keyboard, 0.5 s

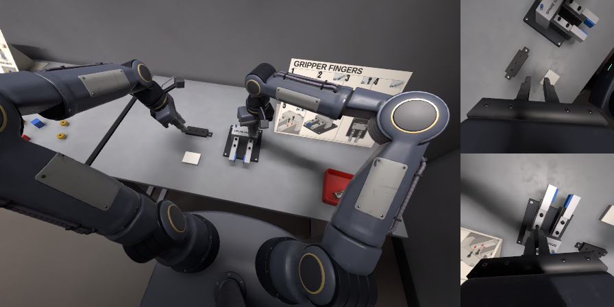R 83 522 413, 0 100 0, -97 0 -23, 4. L -172 487 419, 33 94 11, 31 0 -95, 25. Base. Head 13 58. Camera 643, 0 85 52, 100 0 0

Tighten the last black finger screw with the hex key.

R> f1 w1 e22 x4
